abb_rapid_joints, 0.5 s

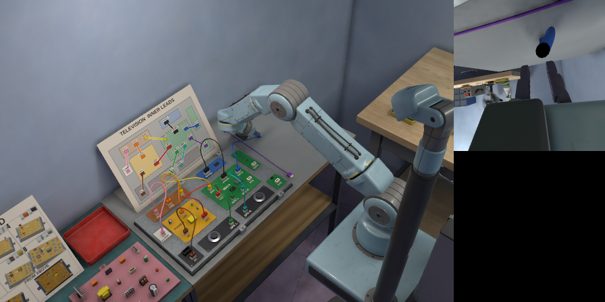R joints -3 56 -1 82 -66 69 -71, 657 -90 72, -4 -63 -77, 100 -6 0, 25. Torso joints 573. Base. Camera -267 877 1343, 53 -46 -71, -71 -70 -7
MoveAbsJ [-3.4,55.6,-0.6,81.7,-66.0,68.7,-70.8], vmax, fine, tool0;
g_MoveTo 25.3;
Set_torso [573.0];
Set_base [0.0,0.0,0.0];

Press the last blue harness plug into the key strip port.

MoveAbsJ [2.5,57.4,2.7,79.1,-62.7,64.1,-74.4], vmax, fine, tool0;
g_MoveTo 22.3;
